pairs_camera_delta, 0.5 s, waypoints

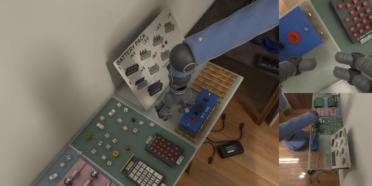R 149 86 1109, 4 56 83, -95 27 -13, 31, tips 0 -28 159, 15 26 160, -15 25 160. Base. Camera 1092, -9 -54 -83

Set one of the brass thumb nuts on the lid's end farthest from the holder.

position x=-38 y=+29 z=+28 rotation rx=-1.9 ry=-12.1 rz=-16.8 grip=-1 thumb thumb_x=+0 thumb_y=+0 thumb_z=+0 index index_x=+0 index_y=-1 index_z=+0 middle middle_x=+0 middle_y=+0 middle_z=+0
